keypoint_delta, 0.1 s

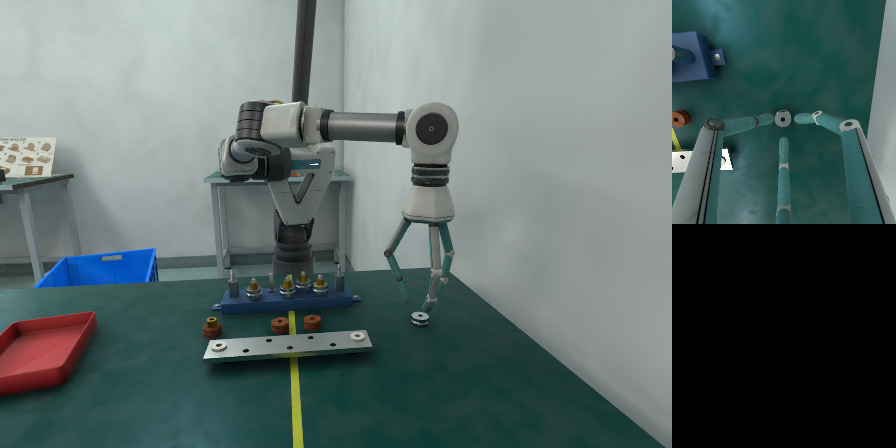R 152 280 594, 0 100 0, 89 0 -45, 37, tips 0 -25 200, 22 13 199, -22 12 199. Base. Camera 329, 0 24 97, 100 0 0

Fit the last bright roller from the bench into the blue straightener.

R499515500505500499497500503t500500500i499500500m500500500 B500500500
